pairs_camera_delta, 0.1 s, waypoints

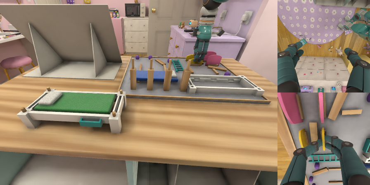R 292 -174 610, 1 82 58, -7 58 -82, 3, tips 0 -11 146, 12 9 147, -12 10 147. L -409 101 -213, 0 82 58, 100 4 -6, 112, tips 0 66 145, 12 -64 147, -12 -64 147. Base. Head -46 35. Camera 1057, 0 -82 -57

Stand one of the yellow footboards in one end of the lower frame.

R: position x=+0 y=+0 z=+0 rotation rx=-0.1 ry=-0.5 rz=+0.1 grip=-3 thumb thumb_x=+0 thumb_y=+10 thumb_z=-4 index index_x=+0 index_y=-8 index_z=-3 middle middle_x=+0 middle_y=-4 middle_z=-2 | L: position x=+1 y=-1 z=+0 grip=+1 thumb thumb_x=+0 thumb_y=+0 thumb_z=+0 index index_x=+0 index_y=-1 index_z=+0 middle middle_x=+0 middle_y=-1 middle_z=+0 | base forward=+0 left=+0 turn_left=+0.0
